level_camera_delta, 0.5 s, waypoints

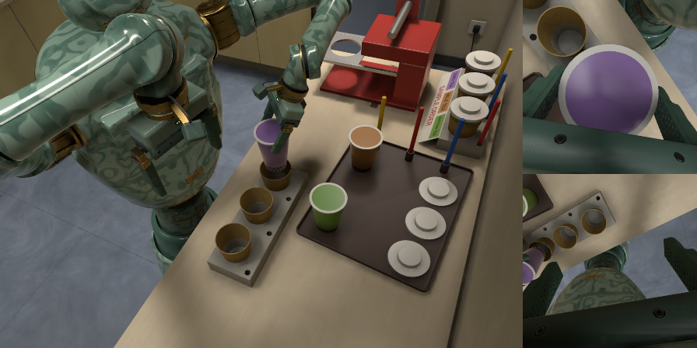R -166 467 419, 0 100 0, -67 0 -75, 110. L -51 705 709, -43 90 -10, -24 -1 97, 91. Base. Camera 936, -8 77 64, 99 11 0

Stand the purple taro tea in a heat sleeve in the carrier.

R500500500 L496566500500500498494 B500500500
